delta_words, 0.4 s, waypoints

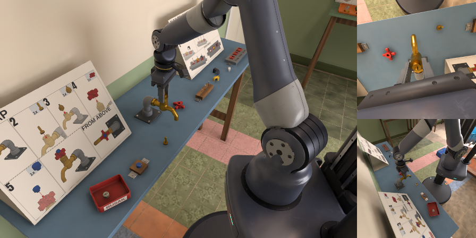R -23 559 753, 0 100 0, -38 0 -92, 30. Camera 686, 4 66 75, 100 -6 0

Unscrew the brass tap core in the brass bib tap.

R right 1 near 1 ccw 49 close 30
